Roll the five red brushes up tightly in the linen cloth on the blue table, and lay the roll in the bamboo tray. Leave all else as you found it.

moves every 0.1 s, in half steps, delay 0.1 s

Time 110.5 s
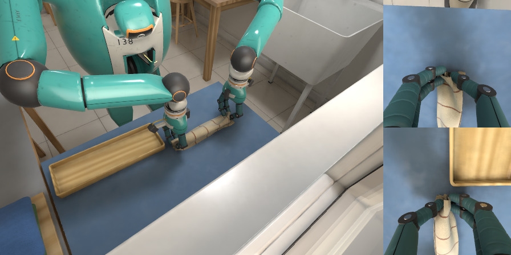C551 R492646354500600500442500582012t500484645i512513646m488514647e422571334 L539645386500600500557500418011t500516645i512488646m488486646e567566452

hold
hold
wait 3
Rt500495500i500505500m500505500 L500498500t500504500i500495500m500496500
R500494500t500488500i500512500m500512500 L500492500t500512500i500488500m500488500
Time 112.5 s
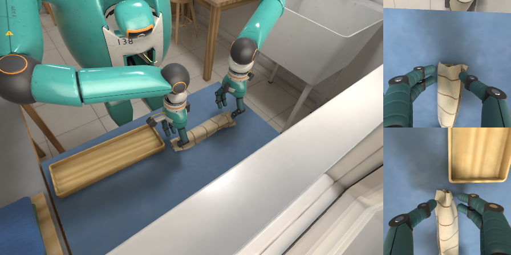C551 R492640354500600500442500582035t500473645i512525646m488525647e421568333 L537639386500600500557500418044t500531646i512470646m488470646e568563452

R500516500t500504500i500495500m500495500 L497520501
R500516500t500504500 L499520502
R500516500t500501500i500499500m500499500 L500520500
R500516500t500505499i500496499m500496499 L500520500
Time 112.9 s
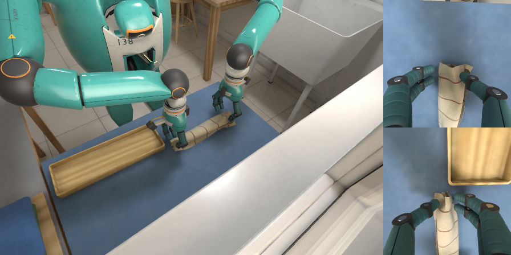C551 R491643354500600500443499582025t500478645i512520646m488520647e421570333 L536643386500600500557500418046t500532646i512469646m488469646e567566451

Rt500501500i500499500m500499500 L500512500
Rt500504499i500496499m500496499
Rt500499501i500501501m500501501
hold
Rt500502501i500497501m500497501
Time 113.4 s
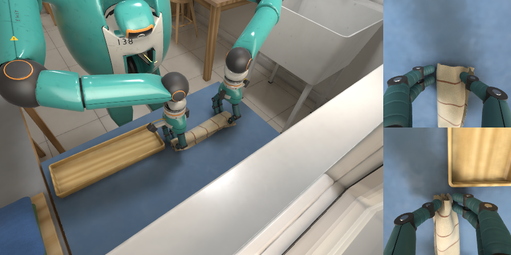C551 R491645354500600500443500582021t500480645i512518647m488518647e421571334 L536646386500600500557500418046t500532646i512469646m488469646e566567451

Rt500504500i500495500m500495500
Rt500505500i500494500m500494500 L500502500
Rt500505500i500494500m500494500
Rt500505500i500495500m500494500
Rt500505500i500494500m500494500
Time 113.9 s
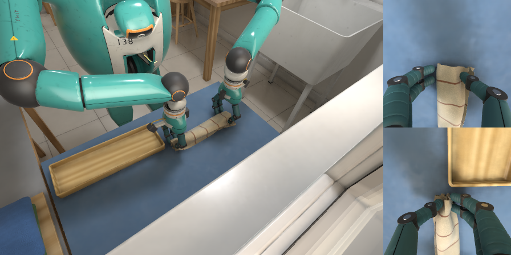C551 R491645354500600500442500582011t500485645i512513647m488512647e421571334 L536646386500600500557500418046t500532646i512469646m488469646e566567451

Rt500505500i500494500m500494500
Rt500505500i500494500m500494500
Rt500505500i500494499m500494499
Rt500505500i500494499m500494499
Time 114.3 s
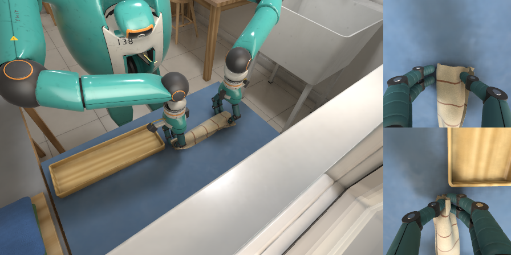C551 R491645354500600500443500582000t500490645i512507647m488507647e421571334 L536646386500600500557500418046t500532646i512469646m488469646e566567451

Rt500506499i500494499
Rt500505498i500496498m500495498
Rt500511495i500491496m500491496
Rt500516492i500488494m500487494
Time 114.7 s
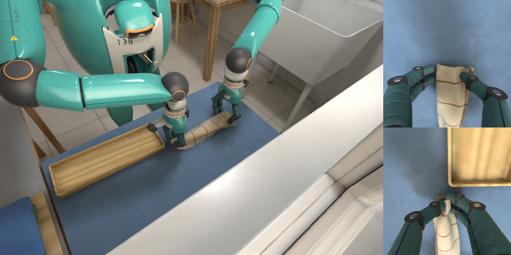C551 R491645354500600500442500582000t500491647i512505648m488505648e421571334 L536646386500600500557500418046t500532646i512469646m488469646e566567451

Rt500516492i500487494m500486494
hold
hold
hold
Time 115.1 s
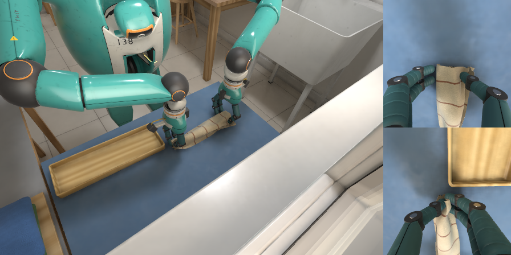C551 R491645354500600500442500582000t500492646i512504647m488504648e421571334 L536646386500600500557500418046t500532646i512469646m488469646e566567451

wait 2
Lt500495500i500505500m500505500
hold
Lt500495500
Lt500495500i500505500m500505500
Lt500495500i500505500m500504500
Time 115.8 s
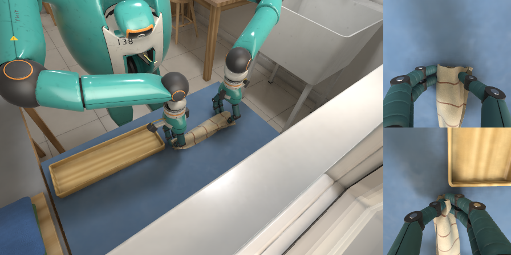C551 R491645354500600500442500582000t500492646i512504647m488504648e421571334 L536646386500600500557500418038t500529646i512474646m488474646e566567451

Lt500495500m500504500
Lt500494500i500505500m500504500
Li500504500m500504500
Lt500494499i500505500m500504500
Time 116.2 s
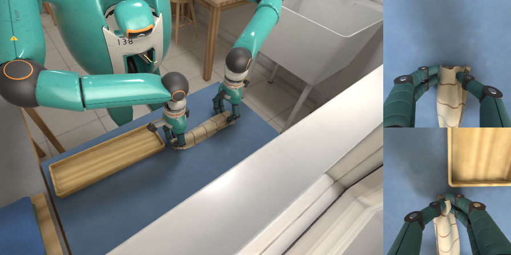C551 R491645354500600500442500582000t500492646i512504647m488504648e421571334 L536646386500600500557500418029t500524646i512479646m488478646e566567451

Lt500494499i500505500m500505500
Lt500494499
Lt500495500i500505500m500505500
Lt500496500i500505500m500505500
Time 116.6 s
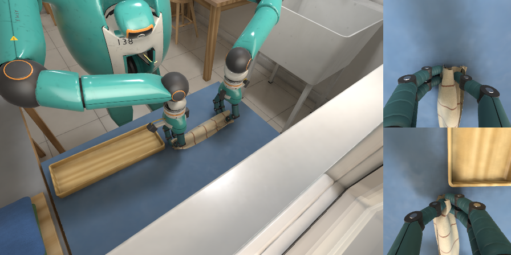C551 R491645354500600500442500582000t500492646i512504647m488504648e421571334 L536646386500600500557500418018t500519645i512484646m488482647e566567451

Lt500496500m500505500
Lt500495500i500505500m500505500
Lt500495500i500505500m500506500
L500500500t500495500i500505500m500506500
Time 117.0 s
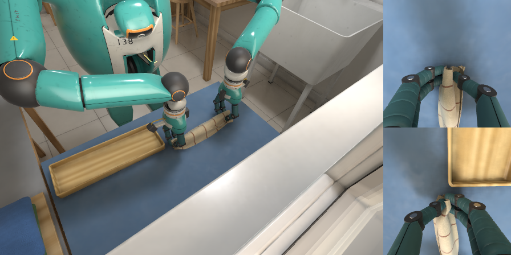C551 R491645354500600500442500582000t500492646i512504647m488504648e421571334 L536646386500600500557500418011t500516646i512489647m488486647e566567451

Li500505500m500501500
L500502500t500500499i500505500
Li500505500m500500499
Li500505500
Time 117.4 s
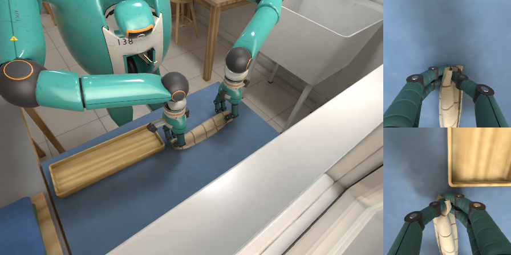C551 R491645354500600500442500582000t500492646i512504647m488504648e421571334 L536646386500600500557500418005t500514646i512495647m488488647e566567451

Lt500497499i500501499m500504499
Lt500492497i500504497m500507497
Lt500487495i500507496m500511496
L500502500t500488495i500507496m500510496
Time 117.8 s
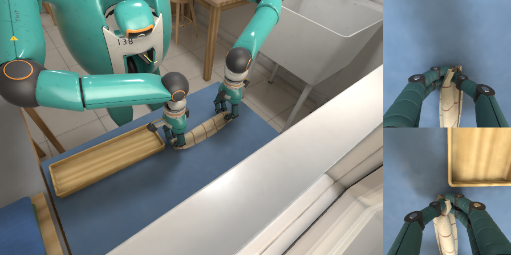C551 R491645354500600500442500582000t500492646i512504647m488504648e421571334 L536646386500600500557500418000t500511644i512498645m488490646e566567451

Lt500492497i500505498m500507498
Lt500496499i500503499m500502500
L500502500t500497499i500502499m500501500
Lt500496499i500503499
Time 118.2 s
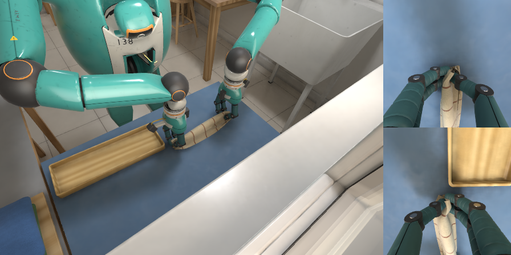C551 R491645354500600500442500582000t500492646i512504647m488504648e421571334 L536646386500600500557500418000t500510644i512497646m488494646e566567451

Lt500494498i500505498m500503499
Lt500493497m500504498
Lt500492497i500507497m500505498
Lt500491496i500508496m500506497
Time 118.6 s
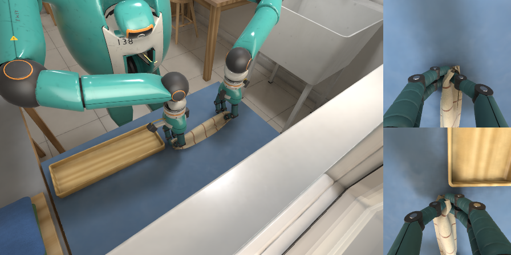C551 R491645354500600500442500582000t500492646i512504647m488504648e421571334 L536646386500600500557500418000t500510644i512497646m488493646e566567451

Lt500490495i500509496m500507497
hold
hold
Lt500494498i500506498m500504499
Lt500497499i500503499m500501500
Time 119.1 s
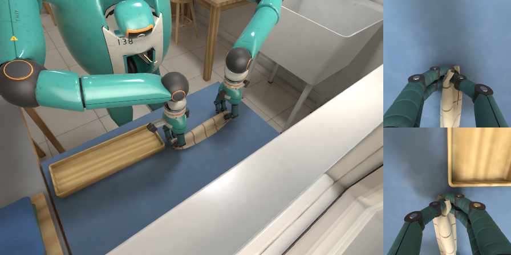C551 R491645354500600500442500582000t500492646i512504647m488504648e421571334 L536646386500600500557500418000t500509644i512497646m488494645e566567451

hold
Lt500496498i500504498m500502499
Lt500495498i500505498m500503499
Lt500494498
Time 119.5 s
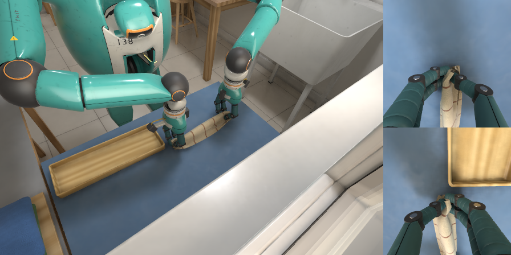C551 R491645354500600500442500582000t500492646i512504647m488504648e421571334 L536646386500600500557500418000t500510644i512497646m488494646e566567451

Lt500493497i500506497m500504498
Lt500492497i500507497m500505498
Lm500506498
Lt500491496i500508496
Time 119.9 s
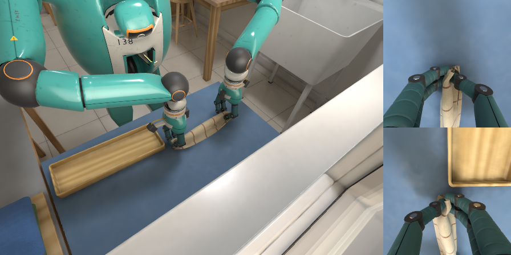C551 R491645354500600500442500582000t500492646i512504647m488504648e421571334 L536646386500600500557500418000t500510644i512497646m488494645e566567451

Lt500490495i500509496m500507497
Lt500492497i500507497m500505498
Lt500496499i500504499m500502500
Lt500497499m500501500
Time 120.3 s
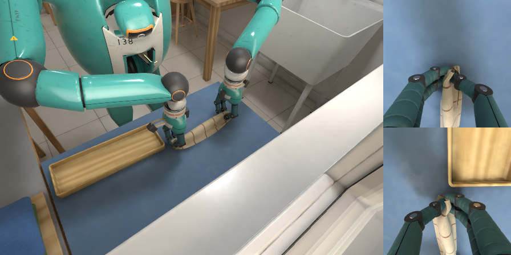C551 R491645354500600500442500582000t500492646i512504647m488504648e421571334 L536646386500600500557500418000t500509644i512497646m488494645e566567451

Lt500496498m500502499
Lt500494498i500505498m500504499
Li500506497m500504498
Lt500493497i500507497m500505498
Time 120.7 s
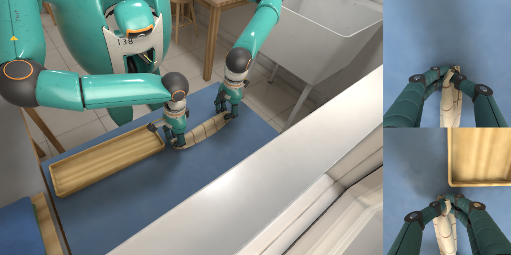C551 R491645354500600500442500582000t500492646i512504647m488504648e421571334 L536646386500600500557500418000t500510645i512497647m488494646e566567451

Lt500492497
Lt500491496i500508496m500506497
Lt500490496i500509496
Lt500489495m500507497
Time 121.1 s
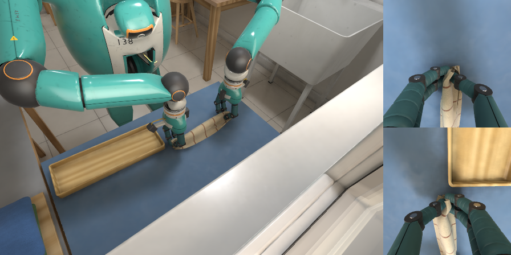C551 R491645354500600500442500582000t500492646i512504647m488504648e421571334 L536646386500600500557500418000t500509645i512497647m488494646e566567451

R500496500 L500498500t500491496m500506498
R500486500 L500488500t500495498i500505498m500503499
R500476500 L500476500t500496498m500502499
R500470500 L500468500t500495498
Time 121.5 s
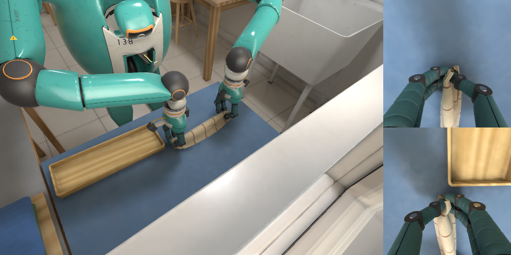C551 R491644354500600500442500582000t500492646i512504647m488504648e421571333 L536645386500600500557500418000t500509645i512497647m488495645e567567451

R498466499 L500464500t500494498i500506497m500502499
R498460499 L502458501t500493497m500503499
R500458500 L502456501i500507497m500504499
R500462500 L502460501t500492496i500508496m500505498
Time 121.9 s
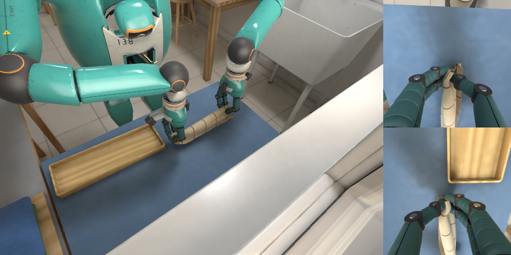C551 R491636354500600500443500582000t500492646i512504647m488504648e420567332 L536637386500600500557500418000t500509645i512497647m488495645e568563452

R500472500 L500468500t500491496i500509496
R498484499 Lt500490496m500506498
Lt500489495i500510495m500506497
R500500500 Li500511495m500507497
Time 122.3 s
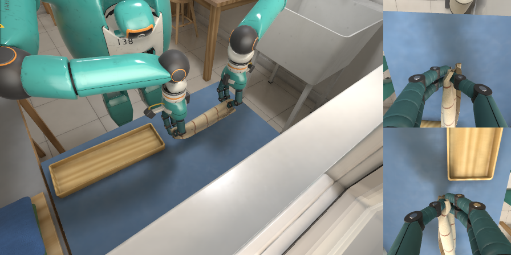C551 R491630354500600500443500582000t500492646i512504647m488504648e420563331 L536630386500600500557500418000t500509645i512497647m488496645e568559452

Lt500488495
hold
hold
R482500499 L482500499t500488494
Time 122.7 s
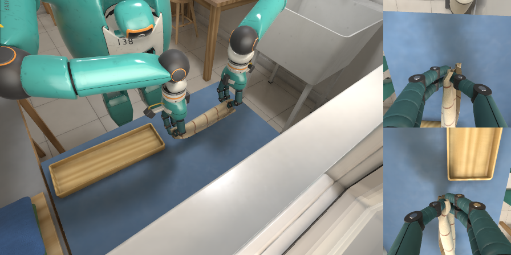C551 R491630354500600500443500582000t500492646i512504647m488504648e420563331 L536630386500600500557500418000t500509645i512497647m488496645e568559452

R458500497 L461500496i500512495
R431502496502500501500 L432498494502500501500
R413502495503502502500 L413498492503500502500
R402502495503502504500 L402500491503502502500
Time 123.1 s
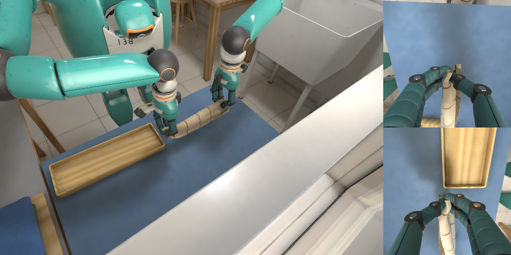C551 R483630353500600501443499582000t500492646i512504647m488504648e413563329 L528630386499600501557501418000t500509645i512497647m488496645e567561448

R397500495503502504500 L399500492503502502500
R396500494505502503500e403480494 L396500492503502502500e462514433
R397500495 L397500491503502502500e456512432
R397502495503500504500 L397500491503500504500
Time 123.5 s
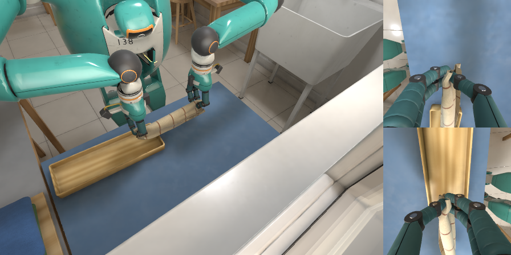C551 R461630352498600503444497583000t500492646i512504647m488504648e393561326 L506630384498600503556504417000t500509645i512497647m488496645e560565435

R397502495504502505500 L399500492504500505500
R397500495 L398500493
R396500494503502502500 L398500493503502502500
R398502493505502503500 L399502492503502502500
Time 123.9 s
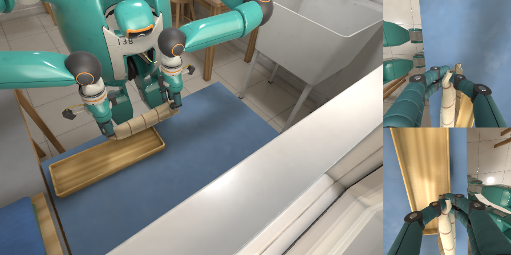C551 R439630352496600505445494583000t500492646i512504647m488504648e371555329 L484630382496600506556507417000t500509645i512497647m488496645e548568421

R403502494 L403502489503502504500
R418508491503500504500 L422508488
R434514486 L440514485501500503500
R451518482 L453518481
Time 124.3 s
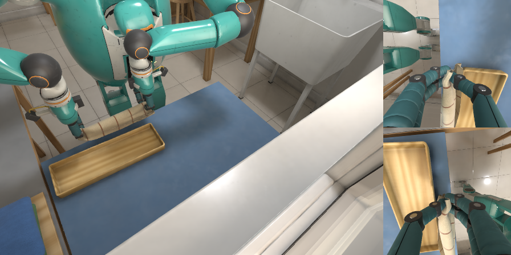C551 R418631350495600508446491583000t500492646i512504647m488504648e351547337 L464631380495600508554509417000t500509645i512497647m488496645e533572410

R460522477 L462522478
R468524475 L470522476
R476520473 L481520473
R493512471 L495514472
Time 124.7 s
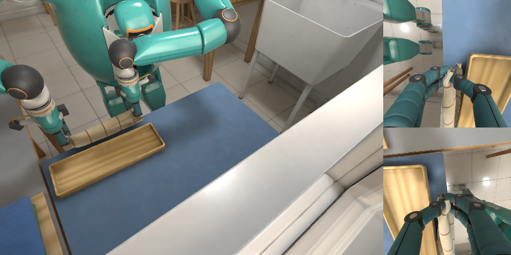C551 R409636346494599508446490583000t500492646i512504647m488504648e345545341 L455636376495599509554510417000t500509645i512497647m488496645e525574405

R507506472 L508506473500500500500
R515502474e516500488 L515502474
R516502475e516502488 L516500475
R516500475 L515500477
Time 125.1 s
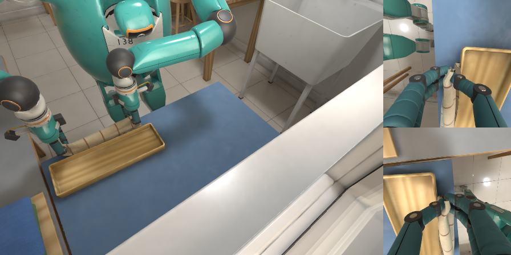C551 R409638340494599508446490583000t500492646i512504647m488504648e346545340 L456638370495599509554510417000t500509645i512497647m488496645e522574404

R515500477 L515500477t500490495i500510495m500506497
R514500478 L517502478t500494497i500507497m500503499
R514500478 L516502479t500495498i500506497m500502499
R515500477 L514502478
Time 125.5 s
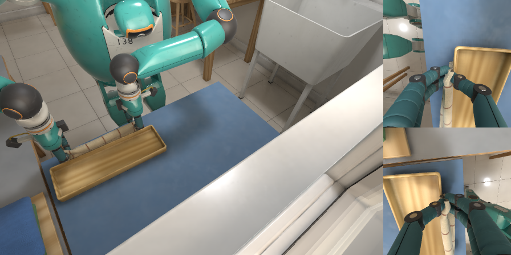C551 R413638335494599508446490583000t500492646i512504647m488504648e349547338 L459638365494599509554510417000t500509645i512497647m488496645e522573404

R514500478 L513502480
R508500486 L510500487
R503500495
hold
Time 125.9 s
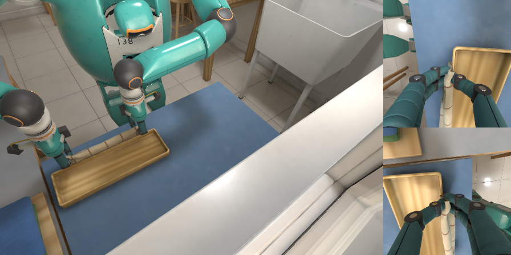C551 R415638331494599508446490583000t500492646i512504647m488504648e352548337 L462638361494599509554510417000t500509645i512497647m488495646e522573404

hold
L500500500
hold
Li500507497m500503499
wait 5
R500498500 L500498500
R500490500 L500490500
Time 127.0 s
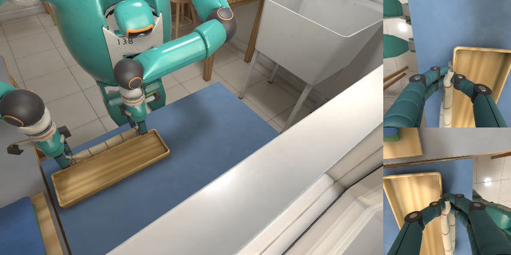C551 R415638331494599508446490583000t500492646i512504647m488504648e352548337 L462638361494599509554510417000t500509645i512497647m488495646e522573404

R500480500 L500480500
R503478495 L503478495t500494497
R508482491 L508482491
R512492484 L513492482t500493497m500504499
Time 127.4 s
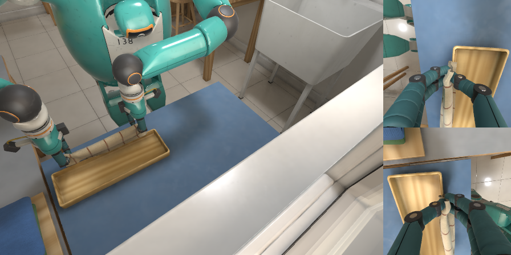C551 R416634330494600508446490583000t500492646i512504647m488504648e351547337 L462634360494599508554510417000t500509645i512497647m488495646e522571403

R514498478 L514500478
R514506478499500497500 L514508478499500497500i500508497
R513514480497500496500 L513514480497500496500m500504498
R511520481495500497500 L512518484495500497500t500492497
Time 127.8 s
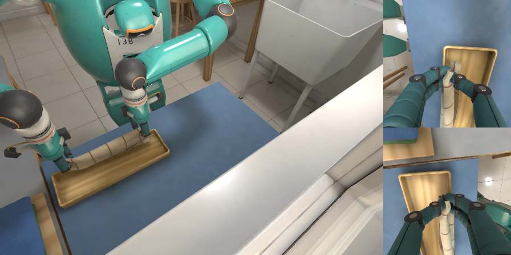C551 R419634326495600508446491583000t500492646i512504647m488504648e354548336 L465635355496600508554509417000t500509645i512497647m488496646e522570403

R510520483495500497500 L511520485495500497500i500508496
R510518483495500497500 L512518484493500496500t500491496m500504498
R510514483493500496500 L511514481493500496500i500509496m500505498
R512512484493500496500 L513512482493500496500
